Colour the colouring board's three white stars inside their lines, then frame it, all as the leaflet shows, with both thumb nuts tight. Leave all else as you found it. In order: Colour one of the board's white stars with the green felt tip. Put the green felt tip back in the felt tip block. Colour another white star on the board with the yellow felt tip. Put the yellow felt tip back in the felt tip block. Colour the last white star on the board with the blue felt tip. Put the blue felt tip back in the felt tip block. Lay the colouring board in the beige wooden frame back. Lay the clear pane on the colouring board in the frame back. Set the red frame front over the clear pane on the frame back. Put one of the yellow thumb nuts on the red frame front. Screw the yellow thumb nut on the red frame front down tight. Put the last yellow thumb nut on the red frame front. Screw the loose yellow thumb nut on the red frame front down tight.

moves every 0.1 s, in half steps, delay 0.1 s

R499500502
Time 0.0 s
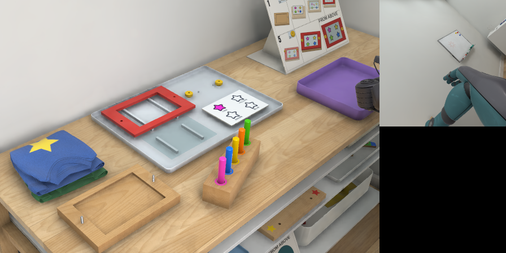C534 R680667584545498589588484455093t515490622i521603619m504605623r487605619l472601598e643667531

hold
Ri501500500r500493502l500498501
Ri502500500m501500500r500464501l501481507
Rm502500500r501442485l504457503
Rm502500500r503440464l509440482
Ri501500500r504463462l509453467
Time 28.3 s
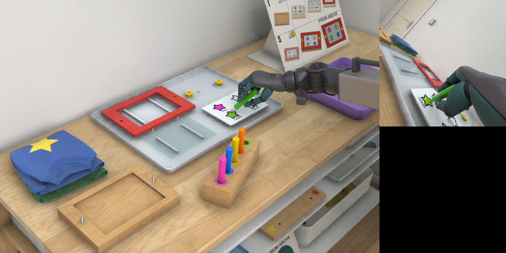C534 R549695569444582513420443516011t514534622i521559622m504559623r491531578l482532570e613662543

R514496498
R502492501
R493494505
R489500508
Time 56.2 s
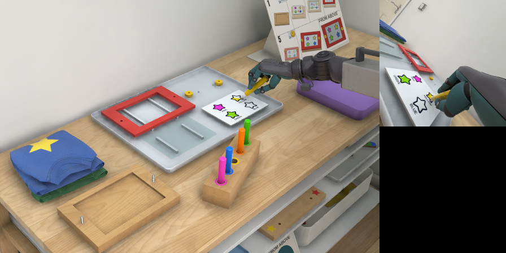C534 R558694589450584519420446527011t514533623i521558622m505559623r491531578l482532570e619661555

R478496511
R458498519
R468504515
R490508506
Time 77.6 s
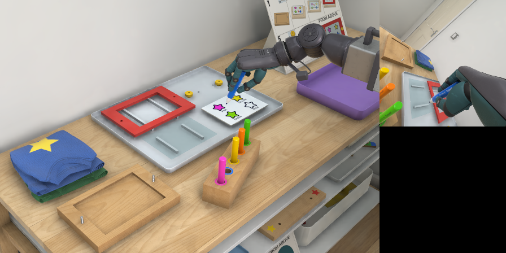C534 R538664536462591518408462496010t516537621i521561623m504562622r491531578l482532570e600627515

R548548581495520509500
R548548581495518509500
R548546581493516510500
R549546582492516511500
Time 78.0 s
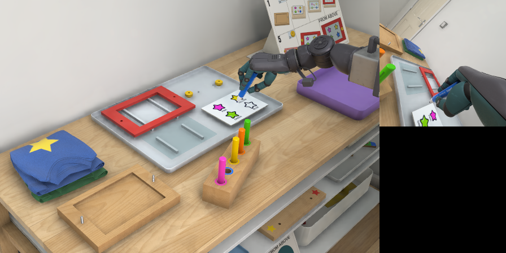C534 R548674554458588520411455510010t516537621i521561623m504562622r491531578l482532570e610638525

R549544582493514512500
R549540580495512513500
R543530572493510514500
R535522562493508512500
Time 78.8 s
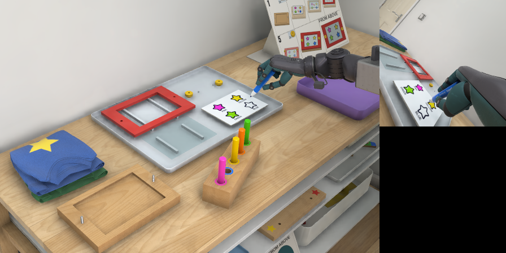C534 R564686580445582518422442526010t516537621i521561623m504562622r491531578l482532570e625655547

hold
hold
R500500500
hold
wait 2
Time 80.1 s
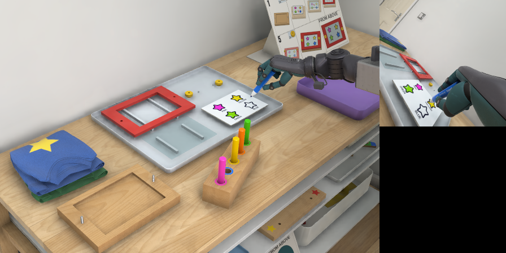C534 R563686580446582519422443526010t516537621i521561623m504562622r491531578l482532570e625655547

R499528502
R497532501499498502500
R497528501
R502520501
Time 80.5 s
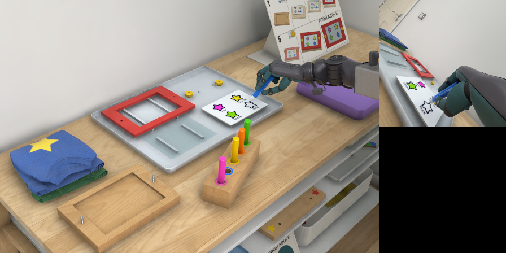C534 R563692580445581518423442526010t516537621i521561623m504562622r491531578l482532570e625660547

R505508498
R505504498
R505504498
R507504499
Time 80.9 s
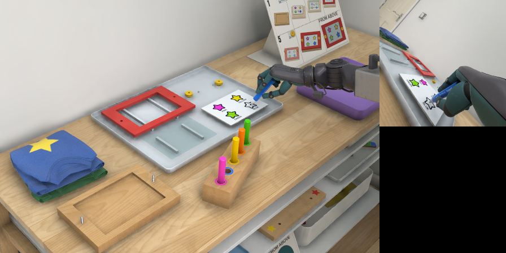C534 R564694580445581518423442526010t516537621i521561623m504562622r491531578l482532570e626662547

R507504499
R505504498
R505504498
R504498500
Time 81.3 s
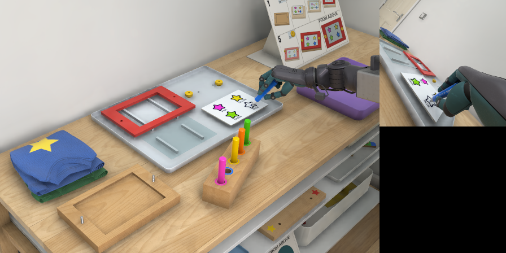C534 R565694579444581518423442526010t516537621i521561623m504562622r491531578l482532570e627663547

R501490498
R497490489
R492494480
R495496484
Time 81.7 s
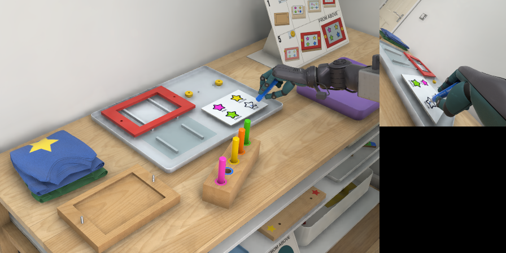C534 R566693578445581518423442526010t516537621i521561623m504562622r491531578l482532570e627661545

hold
R499500502
hold
hold
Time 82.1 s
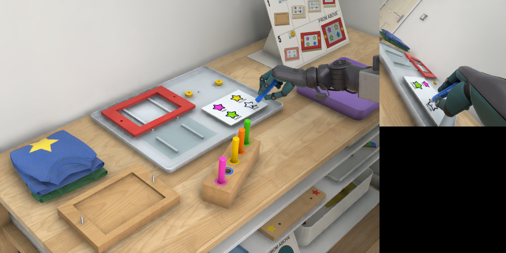C534 R565693576445581518423442526010t516537621i521561623m504562622r491531578l482532570e627661543

hold
R503504504
R503510506
R502512505
R501510503
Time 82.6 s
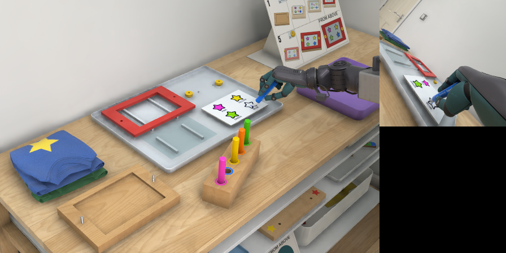C534 R565694577445581518423442526010t516537621i521561623m504562622r491531578l482532570e627662544

R503506499
R503504499
R502498501
R496494503
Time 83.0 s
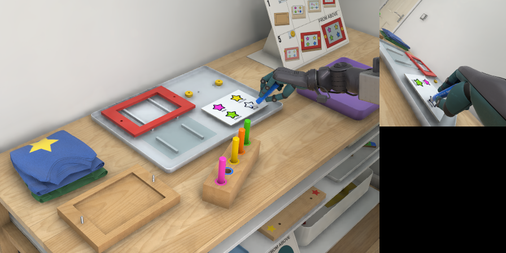C534 R566695577445581518423442526010t516537621i521561623m504562622r491531578l482532570e628663544

R482494509
R468498515
R475506514
R492508507
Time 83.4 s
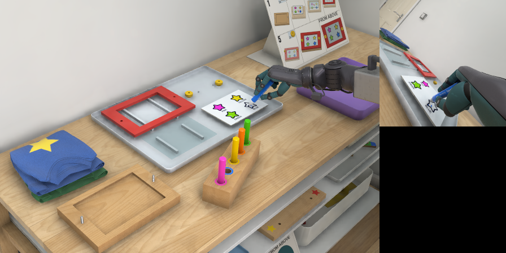C534 R562694578445581517423442525010t516537621i521562623m504562622r491531578l482532570e624662545

R503506499
R508504497
R505498498
R503492499
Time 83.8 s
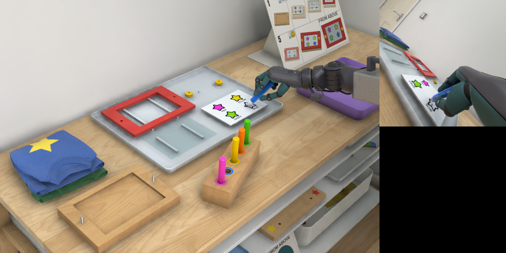C534 R562695578444581518423442526010t516537621i521562623m504562622r491531578l482532570e624663546

R510494498
R515500497
R513504498
R504508500
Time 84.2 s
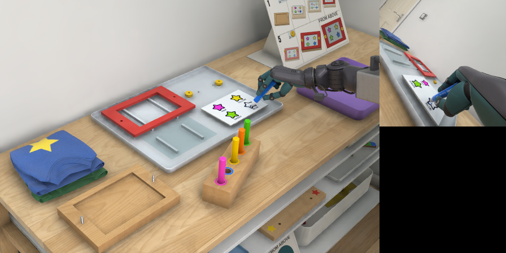C534 R564694577445581518423442526010t516537621i521562623m504562622r491531578l482532570e626662545

R505506498
R510502498
R507498499
R499494502
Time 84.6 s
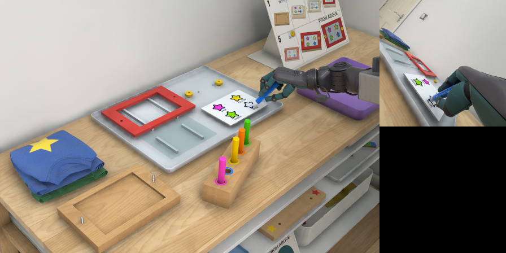C534 R566695577445581518423442526010t516537621i521562623m504562622r491531578l482532570e628663544

R482494509
R468498515
R474506511
R493508505
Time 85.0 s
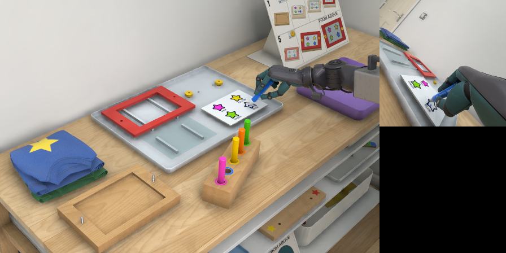C534 R562694579445581517423442525010t516537621i521562623m504562622r491531578l482532570e625662546

R510506498
R518504496
R522502493
R522500493
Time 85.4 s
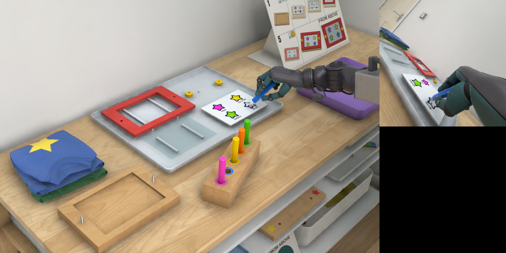C534 R564695578444581518423442526010t516537621i521562623m504562622r491531578l482532570e625663546

R513496498500500500500
R501492503
R482494509
R468500515
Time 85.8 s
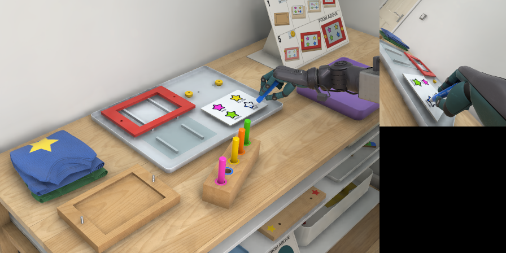C534 R566694578444581518423442526010t516537621i521562623m504562622r491531578l482532570e628662545

R475506514
R493508505
R510506498
R519502494
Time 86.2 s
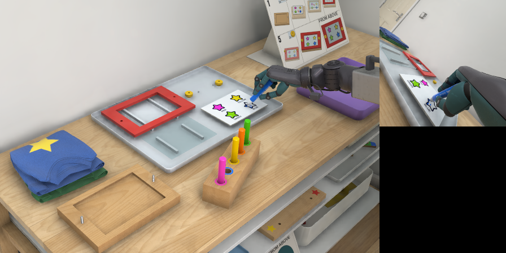C534 R562695579444581518423442525010t516537621i521562623m504562622r491531578l482532570e624663547

R522500493
R521500495
R513498498
R500494500
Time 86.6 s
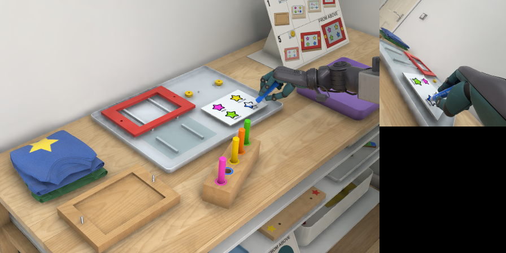C534 R566695578444581518423442525010t516537621i521562623m504562622r491531578l482532570e628663545

R482494509
R468498517
R475504514
R493508505
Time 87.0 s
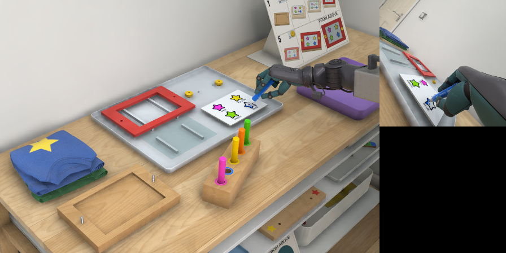C534 R562694580445581518423442525010t516537621i521562623m504562622r491531578l482532570e625662547

R510506498
R519504494
R522502493
R519500494
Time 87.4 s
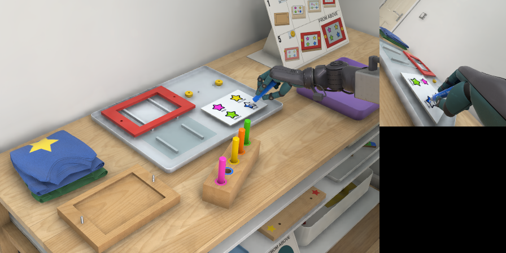C534 R565695579444581518423442526010t516537621i521562623m504562622r491531578l482532570e626663547

R511496497
R504494500
R502494501
hold
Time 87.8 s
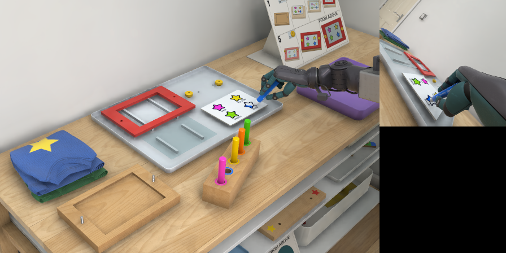C534 R567694579444581518423442526010t516537621i521562623m504562622r491531578l482532570e628662546

R499500502
hold
R496500503
R482500509
R469502516
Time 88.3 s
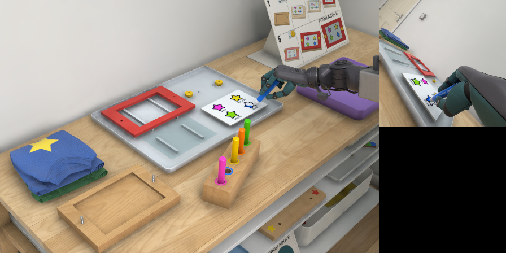C534 R567694579444581518423442526010t516537621i521562623m504562622r491531578l482532570e628662546

R476506512
R493508505
R510506498
R519502494
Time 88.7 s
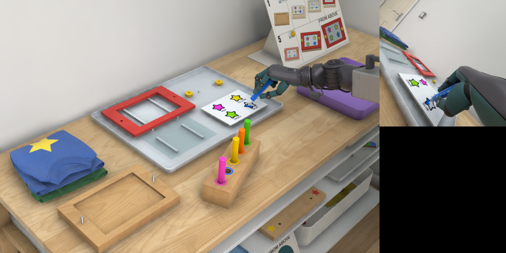C534 R562695581444581518423442526010t516537621i521562623m504562622r491531578l482532570e624663548

R522500493
R521500495
R513498498
R502494501
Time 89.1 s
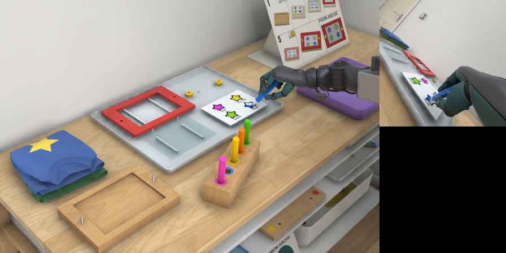C534 R567695579444581518423442525010t516537621i521562623m504562622r491531578l482532570e628663546

R481494510
R466498518
R473504513
R491508504
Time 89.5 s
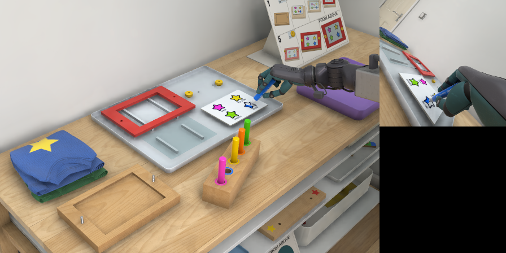C534 R563694581445581518423442526010t516537621i521562623m504562622r491531578l482532570e625662548

R511506497
R522504493
R525502491
R524500492
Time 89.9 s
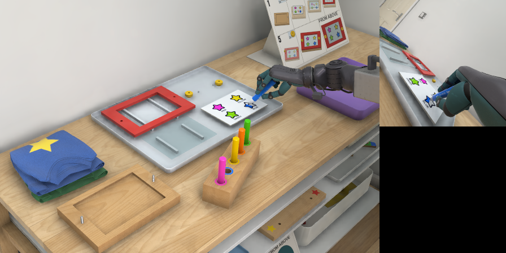C534 R564695581444581518423442526010t516537621i521562623m504562622r491531578l482532570e626663548

R515496497
R503494504
R477494513
R458498519
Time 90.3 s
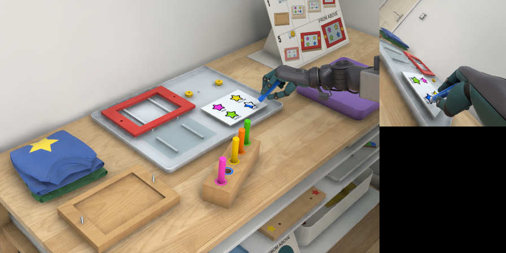C534 R568694580444581518423442526010t516537621i521562623m504562622r491531578l482532570e629662546

R469504516
R491508504
R511506497
R524504492
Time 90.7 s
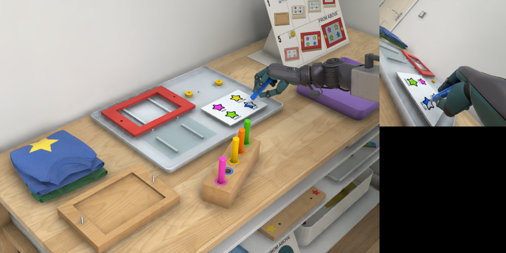C534 R562695582445581518423442526010t516537621i521562623m504562622r491531578l482532570e624663549

R530502491
R530500491
R518496496
R502494501
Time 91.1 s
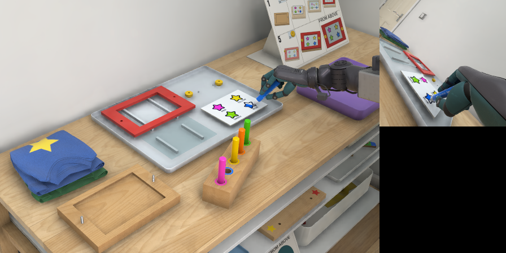C534 R568695580444581518423441525010t516537621i521562623m504562622r491531578l482532570e629663547

R473494513
R452498522
R464504517
R488508505
